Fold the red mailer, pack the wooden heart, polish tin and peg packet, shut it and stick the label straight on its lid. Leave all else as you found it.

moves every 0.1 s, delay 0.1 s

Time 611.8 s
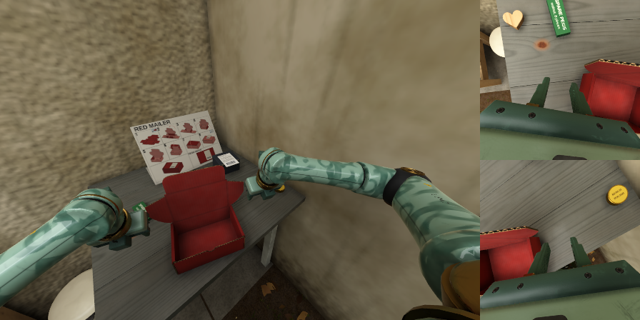C533 R517608355485591538593501536041e596562316 L423609316486591538593499536040e388576239 E474534

R528493544 L446493487
R506499542 L449494488
R485505535 L457495489
R483505520 L474497493
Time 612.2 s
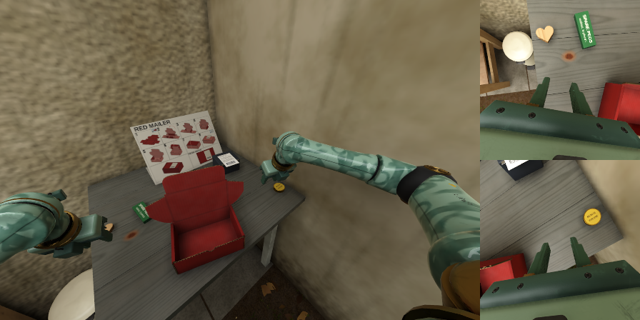C533 R527606372485591538593500536041e599560315 L400606311486592538593500536040e378573226 E474534

R492502507 L490498497
hold
hold
hold
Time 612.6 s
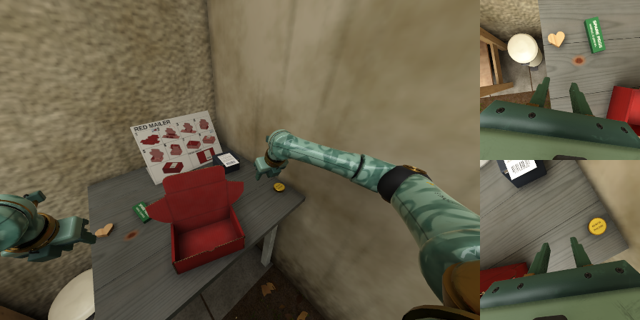C533 R523607377485591538593500536041e593562318 L394605309486592538593500536040e377571222 E474534

hold
R499499499
hold
hold
hold
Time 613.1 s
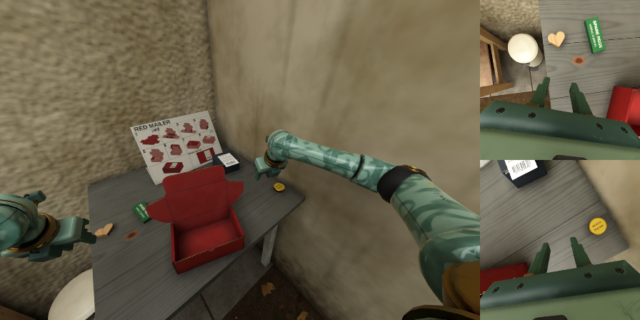C533 R523607377485591538593500536041e593562318 L394605309485592537593500536040e377571222 E474534

B501502497
B505507488
B511514475
B517521464
B521525456
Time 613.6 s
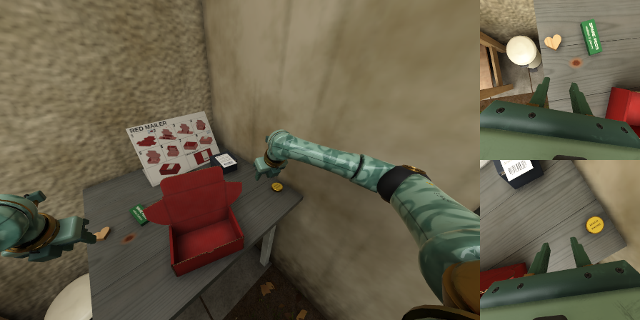C533 R523607377485591538593500536041e592562318 L394605309485591538593500536040e376571222 E474534

B523527451
R500500500 L500500500 B522527452
B520525456
B515519466
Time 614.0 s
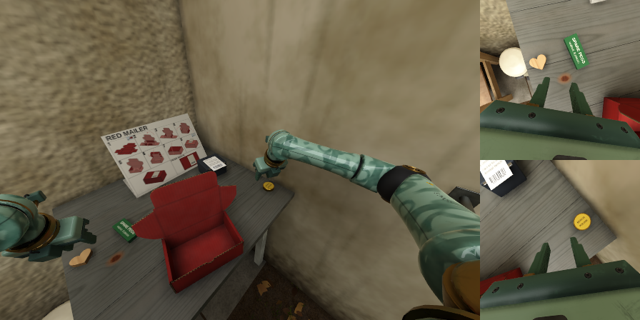C533 R523607377485591538593500536041e593562318 L394605309485592537593500536040e377571222 E474534

B510513478
B504506490
hold
hold
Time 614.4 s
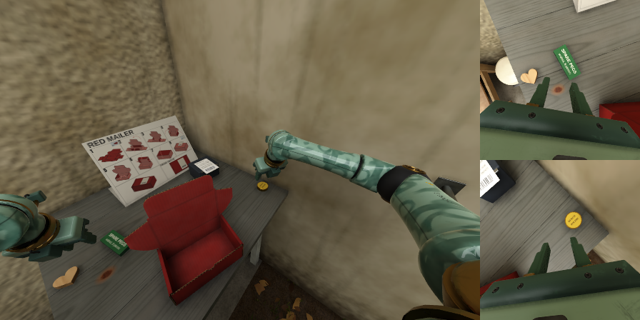C533 R523607377485591538593500536041e593562318 L394605309486592537593500536040e377571222 E474534

hold
hold
hold
hold
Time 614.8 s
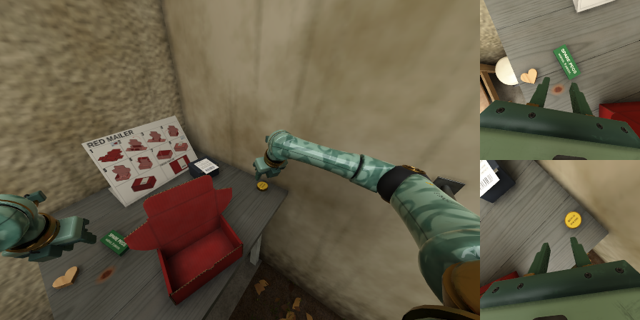C533 R523607377485591538593500536041e593562318 L394605309485592537593500536040e377571222 E474534

R501503504499508500506 L490506495496494498510
R502507510497516501511 L480513491493488495521
R502509512497519501500 L475516489491485494500
R503509512497520501506 L475516488490484494510
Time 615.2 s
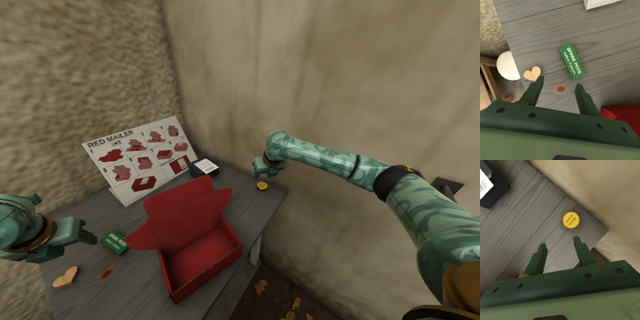C533 R523609379489592538597501526052e590563319 L390608308486594532590499544061e376571222 E474534

R503508511497520500500 L476515488490484494500
R502508511497520500506 L476515488491484494510
R502508511497519501500 L476515488491484494500
R502508511497519501506 L478514489491486494500
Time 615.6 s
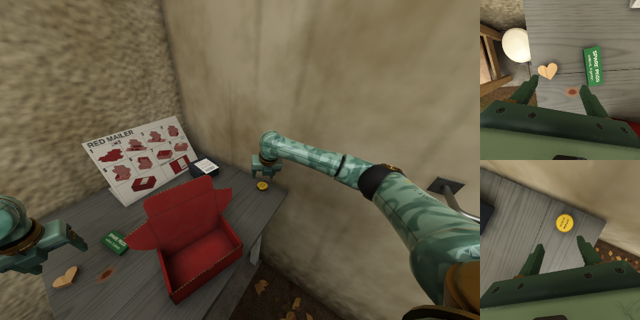C533 R524612384500594535600502497064e584564322 L379615303489598515577498563081e376570223 E474534

R503508511497519501500 L487508493495492496500
R502509511498520500506 L495502497498497499500
R502509510498520500500
R502508510497519500506
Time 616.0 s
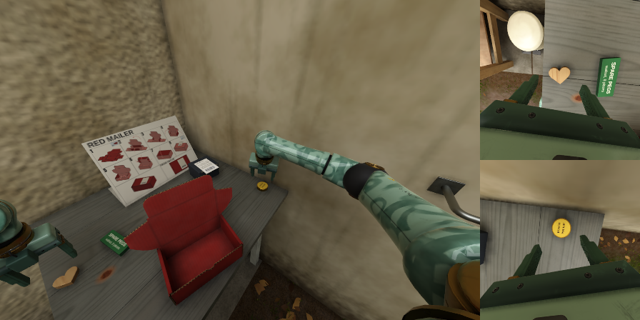C533 R525616389508595530595502469076e576565324 L373619300494600506568500573081e377569224 E474534

R502508511497519501500 L501500500
R502508510498518501500
R501505505499511500500
R501501502500504500500
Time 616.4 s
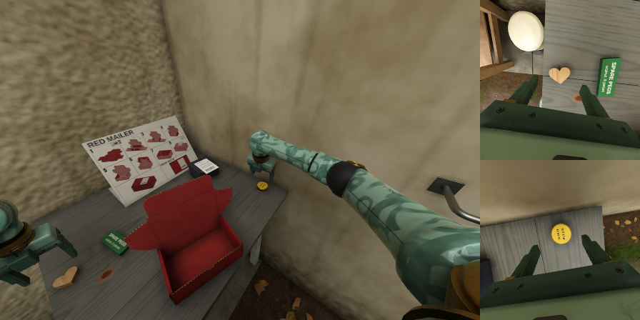C533 R526620393515596523583500444082e567565326 L373619300494600506568500573081e377569224 E474534

R501499500 L500499499
hold
hold
hold
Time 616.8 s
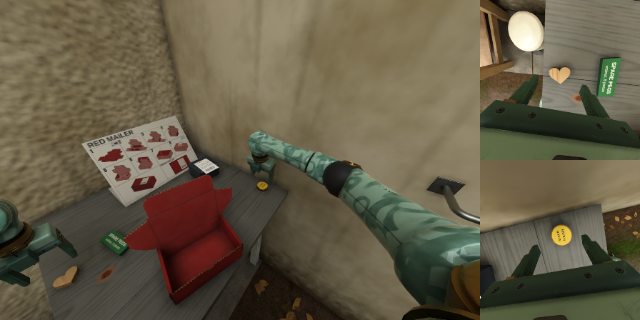C533 R526620394516596522581500441082e565565327 L373619300494600506568500573081e377569224 E474534

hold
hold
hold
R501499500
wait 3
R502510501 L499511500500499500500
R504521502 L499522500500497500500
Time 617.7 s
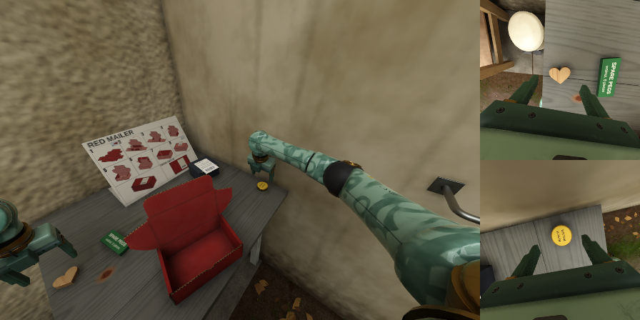C533 R527620394516596522581500441082e565565327 L373619300494600506568500573081e377569224 E474534

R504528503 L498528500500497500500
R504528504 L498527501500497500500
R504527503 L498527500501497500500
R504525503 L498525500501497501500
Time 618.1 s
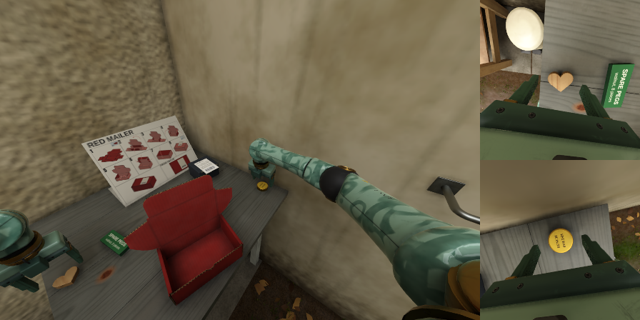C533 R528631395516596522581500441082e563569326 L372629300494600505565500576081e379574225 E474534

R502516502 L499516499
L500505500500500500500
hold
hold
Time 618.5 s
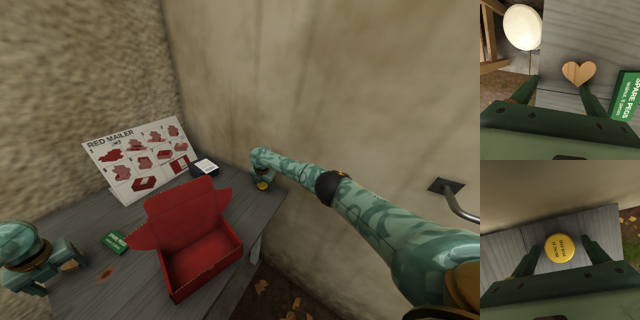C533 R529638396516596522581500441082e561571325 L372636301493600505563500577081e380577225 E474534

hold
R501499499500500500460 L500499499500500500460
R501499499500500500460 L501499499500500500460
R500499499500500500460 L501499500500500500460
